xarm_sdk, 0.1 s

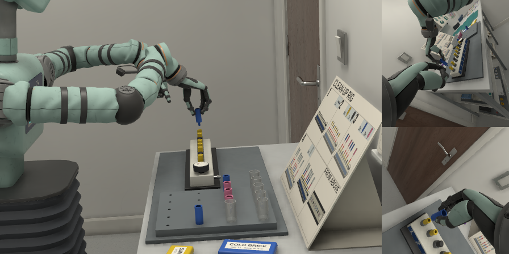R 540 149 142, 6 2 -100, 95 31 7, 11, tips 13 25 105, 21 48 105, 5 49 105. L 428 288 145, 17 -20 -97, -62 74 -26, 0, tips 28 -65 80, 24 -92 102, 5 -34 53. Base. Camera 549 -1659 576, -2 97 -26, 100 0 -7
right.set_servo_cartesian([539.9, 148.8, 141.9, 176.1, 0.0, 107.9])
right.set_gripper_position(113)
right.move_thumb(12.8, 25.0, 104.7)
right.move_index(20.6, 48.0, 105.0)
right.move_middle(5.5, 48.6, 104.7)
left.set_servo_cartesian([428.4, 287.8, 144.5, -165.0, -0.1, -140.0])
left.set_gripper_position(0)
left.move_thumb(27.7, -65.5, 79.6)
left.move_index(24.2, -92.2, 102.1)
left.move_middle(4.5, -33.6, 53.5)
base.move(0.0, 0.0, 0.0)

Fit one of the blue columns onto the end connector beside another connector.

right.set_servo_cartesian([539.9, 147.4, 142.1, 176.1, -0.1, 107.9])
right.set_gripper_position(0)
right.move_thumb(14.0, 31.5, 103.3)
right.move_index(19.6, 43.9, 103.5)
right.move_middle(5.2, 46.0, 103.8)
left.set_servo_cartesian([428.6, 287.8, 144.4, -165.0, 0.0, -140.0])
left.move_thumb(27.8, -66.4, 79.3)
left.move_index(24.4, -92.1, 102.0)
left.move_middle(4.5, -34.1, 53.2)
